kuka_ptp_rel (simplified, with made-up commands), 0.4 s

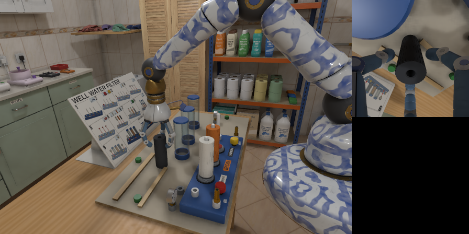R joints -3 39 -1 89 1 52 -99, 574 19 914, -1 0 -100, -18 98 0, 55, tips 0 -36 146, 31 17 146, -31 17 147. Torso joints 540. Base. Camera 259 619 1308, 35 -84 -41, -93 -37 -4

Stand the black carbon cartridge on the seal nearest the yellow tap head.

GRIP(46.1)
SET_thumb({thumb_x 0.0, thumb_y 4.1, thumb_z 0.0})
SET_index({index_x -4.1, index_y -2.0, index_z 0.1})
SET_middle({middle_x 4.9, middle_y -2.7, middle_z 0.1})
